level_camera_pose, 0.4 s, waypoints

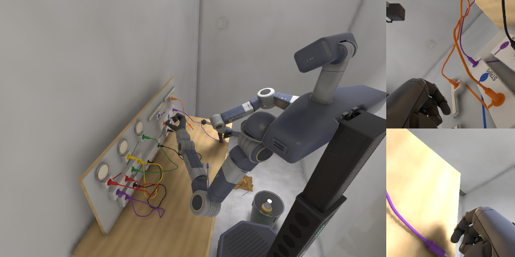R 217 856 1035, 12 99 -7, 50 0 86, 12, tips 17 28 107, 18 66 108, 6 43 74, -10 40 66, -21 39 59. L -117 646 966, -79 -19 58, -59 0 -81, 11, tips 17 -28 107, 17 -65 108, 6 -43 75, -10 -40 66, -21 -39 59. Base. Camera 878, 1 59 80, 100 -2 0
R554714509512599493550500586012t500500500i500500500m500500500r500500500l500500500 L471661492421481558441500419011t500500500i500500500m500500500r500500500l500500500 B500500500

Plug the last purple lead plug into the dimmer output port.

R554720509512599493550500586005t500505500i500495500r500500501 L471661492421481559440500420011i501500500r500500499 B500500501
